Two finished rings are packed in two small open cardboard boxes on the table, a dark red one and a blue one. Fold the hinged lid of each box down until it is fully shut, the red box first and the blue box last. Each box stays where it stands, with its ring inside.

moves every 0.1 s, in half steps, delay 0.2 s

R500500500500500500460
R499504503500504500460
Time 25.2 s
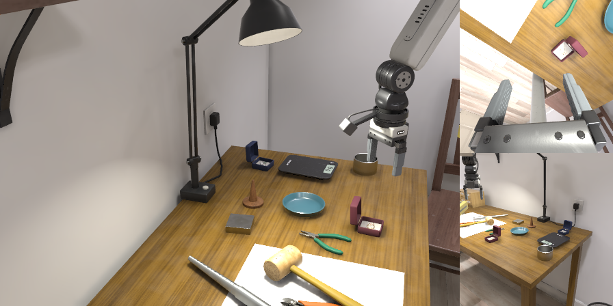C524 R580613476500600500458500591068

R498508511500508500460
R498516521500516500460
R494524531500524500473
R495532538500530500500
R493536543500534500500
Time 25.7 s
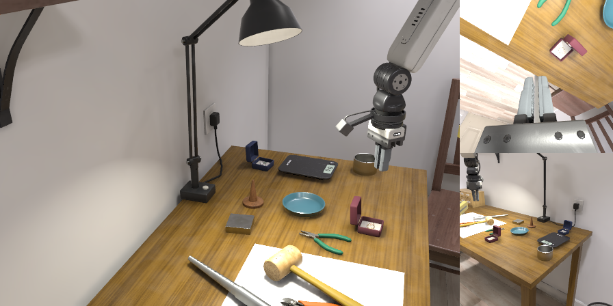C524 R580616480500600500466500594000

R493540543500536500500
R493542543500538500500
R493542543500538500500
R492544542500538500500
R493546539500536500500
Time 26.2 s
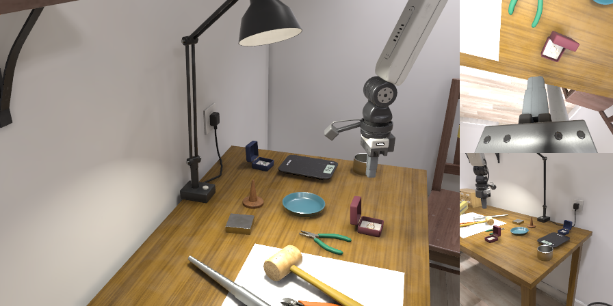C524 R578627492500600500502500600000

R493546536500536500500
R496546532500536500500
R496544529502532499500
R496536522502526499500
R499526513501518502500
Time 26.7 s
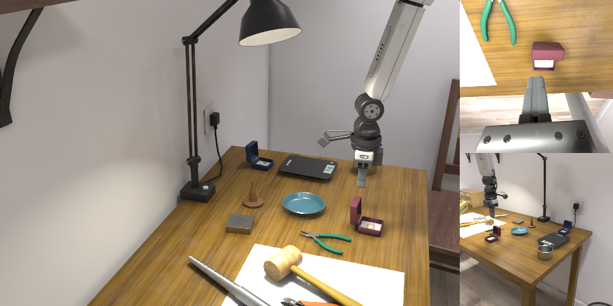C524 R576640501500600500534500594000

R499514506501510502500
hold
hold
R498502501
R488502508
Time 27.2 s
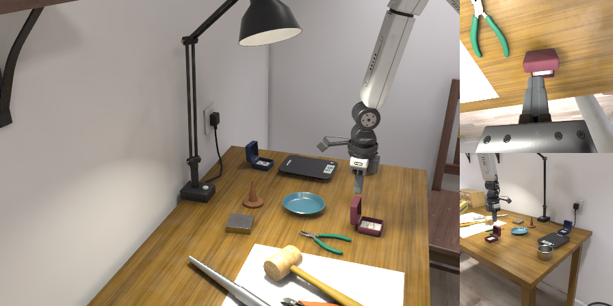C524 R576643503500600500542500591000

R476506519
R470518523
R470534523
R481542515
R496542505
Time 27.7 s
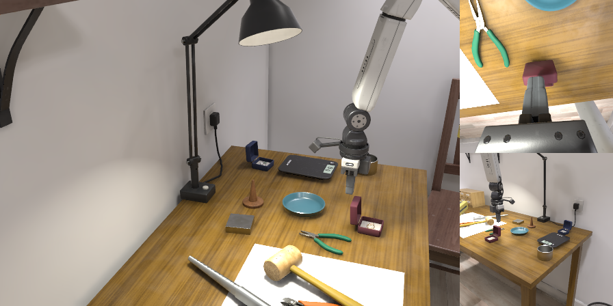C524 R570647508500600500542500591000

R512530496
R520516491
R525502487
R527494486
R530494487
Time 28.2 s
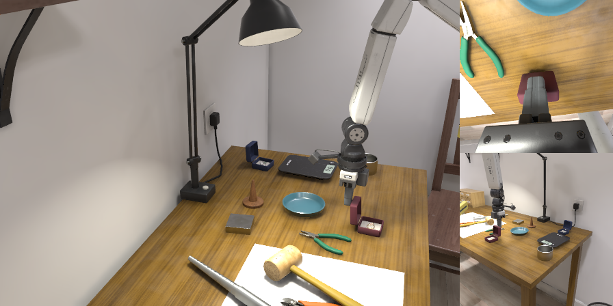C524 R572654507500600500542500591000

R531498486
R533502484
R531508486
R530514487
R526518489
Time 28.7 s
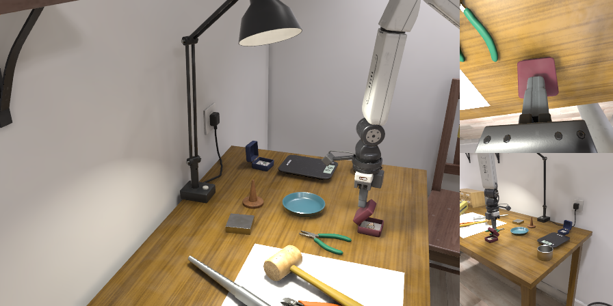C524 R581654503500600500542500591000

R522518490
R516518491
R513518494
R509516496
R506508498
